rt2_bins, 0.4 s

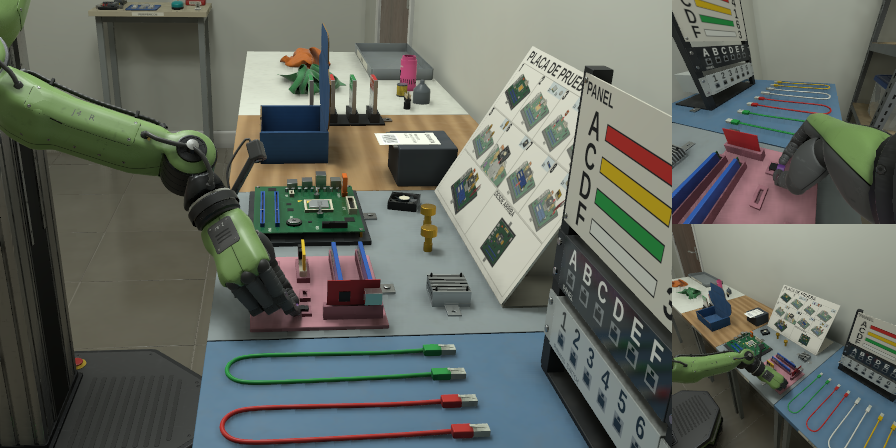R 424 -564 819, 57 2 -82, 4 -100 0, 1, tips 16 35 123, 16 58 124, 6 44 72, -10 40 64. Base. Camera 406 -1378 1273, 8 92 -39, 100 -8 2

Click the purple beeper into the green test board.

0 128 128 128 128 128 128 255 127 123 129 127 132 129 128 128 125 128 128 126 128 128 128
